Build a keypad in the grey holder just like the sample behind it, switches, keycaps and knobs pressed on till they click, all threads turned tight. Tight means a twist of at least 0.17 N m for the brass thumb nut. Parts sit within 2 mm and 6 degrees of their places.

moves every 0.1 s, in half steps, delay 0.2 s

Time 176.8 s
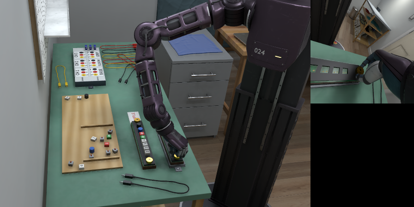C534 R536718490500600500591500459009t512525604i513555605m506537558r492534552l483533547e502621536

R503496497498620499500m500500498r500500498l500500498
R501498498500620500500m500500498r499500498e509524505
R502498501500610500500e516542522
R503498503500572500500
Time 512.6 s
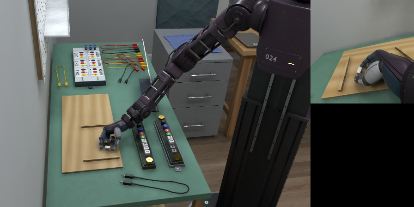C534 R471724503487561422401499517018t512518604i513561605m505537562r492535554l482532552e539651555

R502494488538498494500e569548470
R503492491547498492500l501500499
R502494494551500492500
R500496494556500491500l502500497
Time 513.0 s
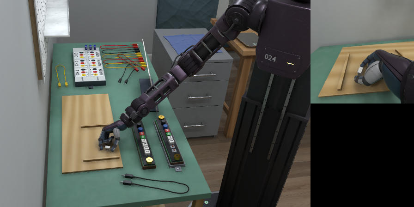C534 R471724502490574434401500516017t513519604i513561605m505536562r492534555l481533553e548656554

R499496491558502490500l500500498
R499496489561502488500l500500499
R498496487563500489500l500500499
R498498487564500490500i499499500
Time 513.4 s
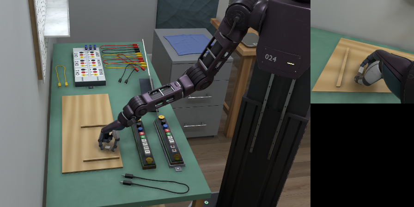C534 R471724502495594467401500516017t513519604i513561605m505536562r492534555l482533551e555663541

R498498487563500489500
R498500487561500488500
R500500487558500490500
R499500489554500490500
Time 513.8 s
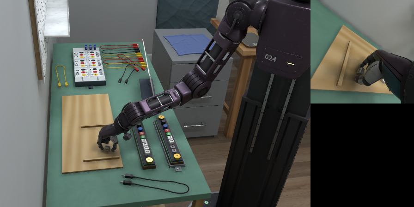C534 R471724501502600510401500517017t512519604i513561605m505536562r492534555l482533550e549663528

R499502491549500491500
R499502491545500492500
R501502492539498492500
R502500494527498494500
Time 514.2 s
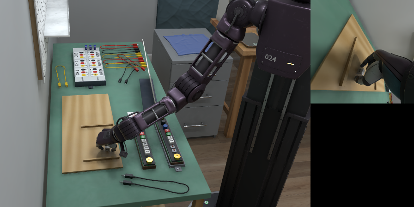C534 R471724501508588547401500517017t512519604i512560605m505536562r492534555l482533550e541659514

R503498499513500498500
hold
hold
hold
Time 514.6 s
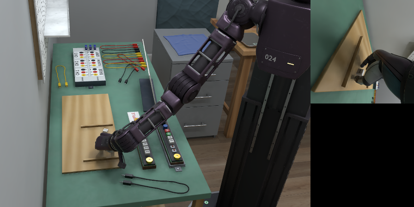C534 R470724500510576564401500516017t512519604i512560605m505536562r492534555l482533550e536653503

hold
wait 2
R503498505t500504500i500494500
R501498509
R501498509t500504500i500494500
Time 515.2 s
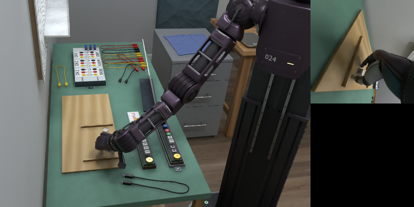C534 R470724500511576564401500516017t512519604i512560605m505536562r492534555l482533550e536653503

Rt500504500i501494500
Ri501494500
Rt500503500i501494500
Rt500501500i500497499
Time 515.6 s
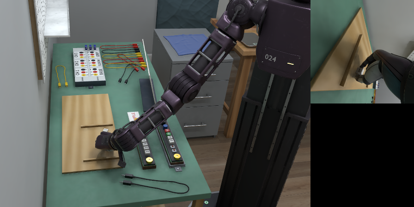C534 R470724501511577563401500516010t512523604i513554606m505536562r492534555l482533550e536654504

Rt501506498i501493497m500500499r500500499l500500499
Rt501511497i501489496m500500497r500500497l500500498
Rt502513496i502489496l501500498
Rm500500497l501500498
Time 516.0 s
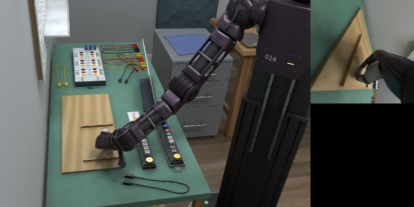C534 R470723501511577564401500516008t512523605i513551606m505537562r492534555l482533550e536654504

Ri502489496m500500497r500500498l501501498
R502492501t501512497r500500498
R504486501497500501500m500500497r500500498l500500498
R504486501486500504500
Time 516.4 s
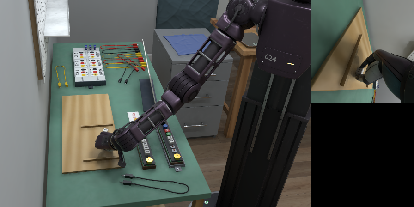C534 R470723501511577564401500516006t513525604i514550605m505537559r492534552l482533547e536654504

R503488503471500505500m500500498r500500498l500500498
R502490507460500506500m500500498
R504490508453500510500
R504492508446500511500m500500498r500501499l500501498
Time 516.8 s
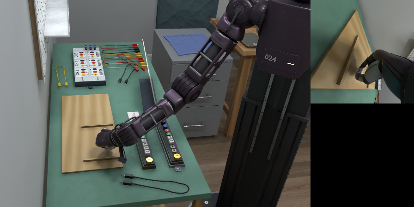C534 R471721501509583556401500516007t513524604i513550605m505537556r492533550l482534545e540658511

R504494508441500512500
R503498509439500512500
R503500509435500512500e536508571
R503502509433500512500m500501499r499501499
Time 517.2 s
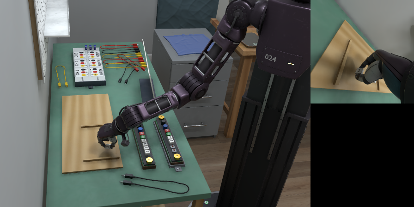C534 R471720502504598522401500516007t513524604i513550605m505537554r492534548l482535543e548663525

R503502509435500512500
R502504507437500513500
R502506507437500513500
R502506507441500512500
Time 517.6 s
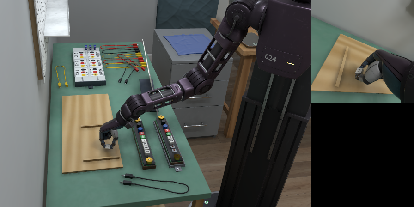C534 R471721502497597477401501516007t513524604i513550605m505538553r491535548l482535543e555664538

R503508503448500510500
R502508501455500508500
R501510503465500505500
R501508511478502503500
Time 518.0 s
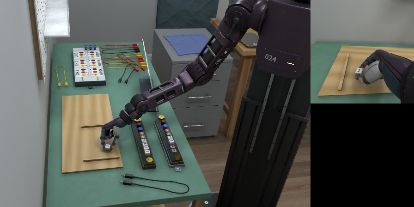C534 R471721502490579439401500516007t513524604i513550605m505538553r491535547l482535543e554660550

hold
hold
R505498497
hold
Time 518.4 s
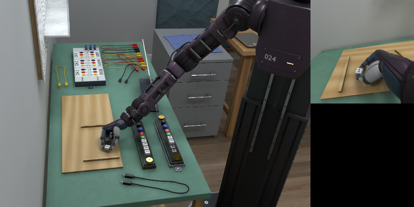C534 R470722503487567426401500517007t513524604i513550605m505538553r491535547l482535543e542651558

hold
hold
hold
hold
R501498496
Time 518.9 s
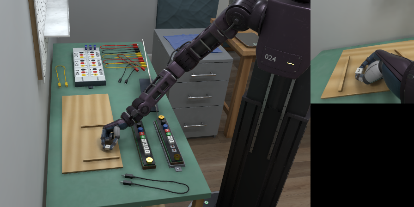C534 R471722503488567427401500516007t513524604i513550605m505538553r491535547l482535543e542651558

R502498494
hold
hold
hold
R503502499
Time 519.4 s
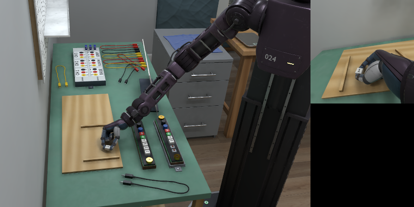C534 R471722502488567427401500516007t513524604i513550605m505538553r491535547l482535543e542651557

R503506499
R501508498
R500508500
hold
hold
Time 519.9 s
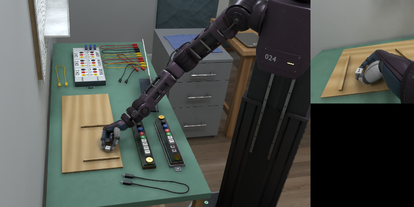C534 R471723502488567427401500516007t513524604i513550605m505538553r491535547l482535543e541651557

hold
hold
hold
R503502499
hold
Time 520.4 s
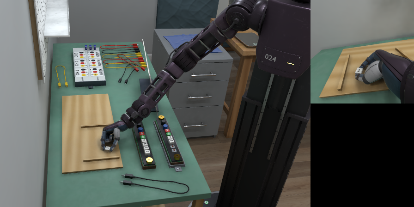C534 R471724502488567427401500516007t513524604i513550605m505538553r491535547l482535543e540651556

hold
Rt500509498i501492498
Rt500503499i500497499
Rt500499500i500501500
Rt500497500i500503500
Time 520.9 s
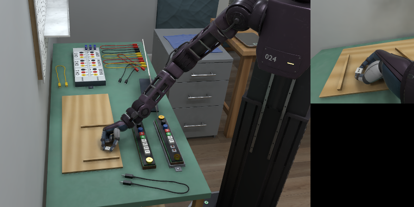C534 R471724503488567427401500516007t514524604i513550605m505538553r491535547l482535543e540650556

Rt500495500i500505500
Rt499493500i499510500m500499504r500499503l500500502
Rt498493500i499511500m500499503l500499503
Rt498494500i499511500m500499506r500499506l501498505
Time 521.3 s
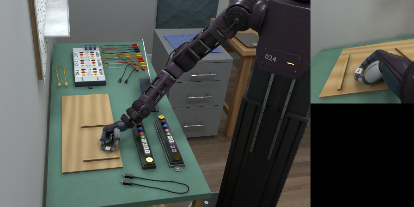C534 R471724503488567427401500516011t514522604i514552605m505538553r491535547l482535543e540650556

Rt498496500i499508500m500499506l500499504
Rt498497500i499506500m500500505l500500504
Rt499503500i499500500m500500504r500500503l500500503
Rt499509499i500493499m500500501r500500501l501500501
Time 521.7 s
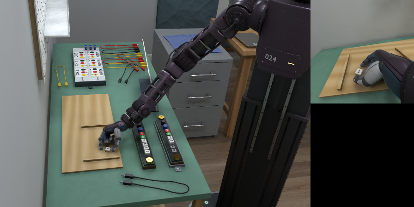C534 R471724503488567427401500516021t514516604i513562605m505536558r491534553l482533547e540651556

R504500495503500499500t500514498i501488499m500500497r500500498l500500498
R503496491509500497500t500513497i501487498m500500497l501500498
R502486488518498497500t500509498m500500497l500500498e570548475
R503480492528498497500t499502500i500498500m500500497r500500498l501500498e582560449
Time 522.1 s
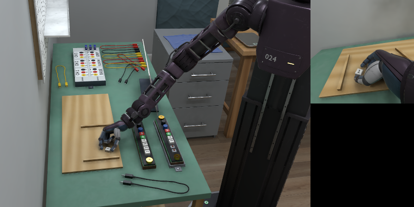C534 R471724502488567427401500516013t514522604i513558604m505536561r491534554l482533549e541651556

R503478499540500492500t499494502i499505501r500500498e571554431
R503482499549502491500m500501500r500501499l500500499
R499482496556502491500i500504501m500500502r500500501l500500501
R498480493558502490500t500495500i500503500m500500506r500500504l500500504
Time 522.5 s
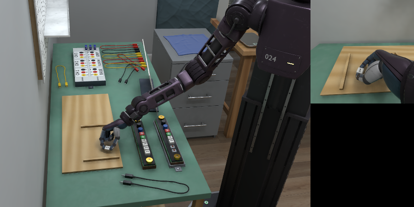C534 R471722501491580441401500515008t513526603i513555604m505536557r491534551l482533546e555661548

R499480491556500491500i500501500
R500482487551500492500l500499502
R500484487545500492500t500499500r500500501l500500501
R499486491534500494500r500500501
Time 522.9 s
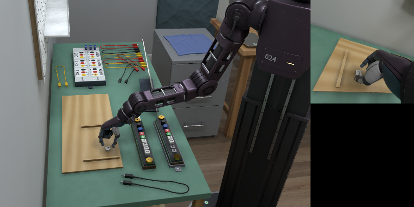C534 R471719502496597476401500516016t513519604i513560605m505536561r492534554l482533549e558665535

R499492496518500497500
hold
hold
hold
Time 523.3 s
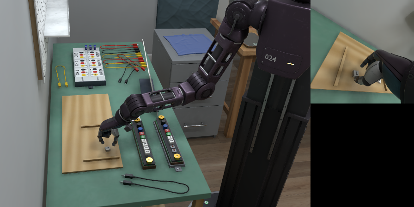C534 R471716501500600499401500517017t513518604i513560605m505536562r492534555l482533550e555665529

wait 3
R501494498500486500500
R500492500500472500500
R501490504500456500500
R500494506500446500500
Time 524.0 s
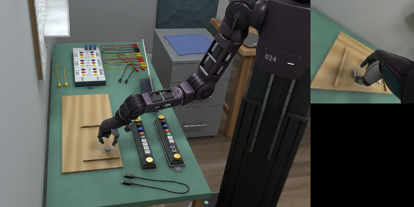C534 R471716501500600500401500514017t513518604i513560605m505536562r492534556l482533550e554665530

R501498504500446500500
R501504503500454500500
R502506501500466500500
R502506501500478500500
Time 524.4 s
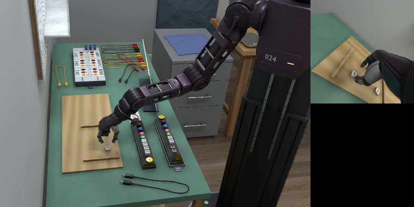C534 R471715502500600500402500480017t513518604i513560605m505536562r492534556l482533550e551662542

hold
R501500498498496499500
R500500500
hold
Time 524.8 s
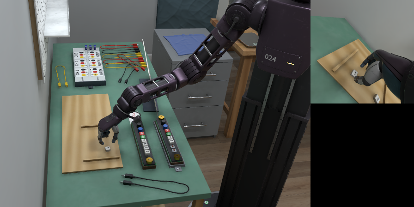C534 R471716503500600500407500463017t513518604i513560605m505536562r492534556l482533550e548659547

hold
hold
hold
R503518499
R503534499501502503500
